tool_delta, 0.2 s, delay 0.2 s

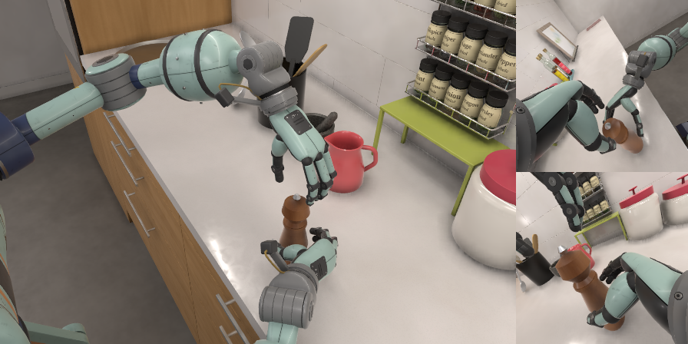R 73 633 572, -31 50 81, 93 -1 36, 66, tips 15 6 125, 21 86 126, 4 88 126, -13 86 122. L 64 503 582, 0 100 0, -69 0 72, 61, tips 15 -9 124, 21 -86 126, 4 -84 126, -12 -82 122. Camera 1636, 0 63 78, 100 0 0

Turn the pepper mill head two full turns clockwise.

R503500434500500500525t500488500i500513500m500513500r500515500 L515511454500500468521t500510500i500490500m500489499r500486499
